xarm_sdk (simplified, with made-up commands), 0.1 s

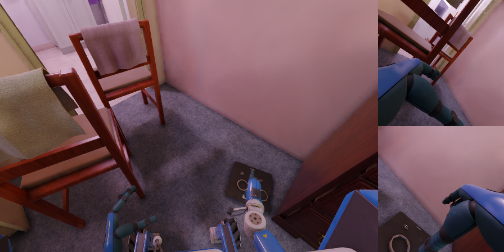R 416 -319 176, 51 -25 -82, 74 -36 57, 71, tips 16 -12 123, 15 105 124, 6 43 74. L 298 121 399, 62 -77 -14, -78 -62 -3, 96, tips 15 12 123, 21 -106 124, 4 -106 125. Base. Head -5 48. Camera 129 -7 931, 67 -6 -74, -9 -100 0
right.set_servo_cartesian([415.6, -319.2, 176.3, 145.0, 0.1, 64.0])
right.set_gripper_position(628)
right.move_thumb(15.7, -12.1, 123.1)
right.move_index(15.2, 104.5, 124.1)
right.move_middle(6.4, 43.2, 74.3)
left.set_servo_cartesian([298.5, 121.3, 399.3, -167.0, -82.0, -64.4])
left.set_gripper_position(850)
left.move_thumb(15.1, 11.9, 123.1)
left.move_index(21.2, -105.6, 124.3)
left.move_middle(4.1, -106.2, 125.3)
base.move(0.0, 0.0, 0.0)
head.move(-5.1, 48.0)

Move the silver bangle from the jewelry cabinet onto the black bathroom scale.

finish()
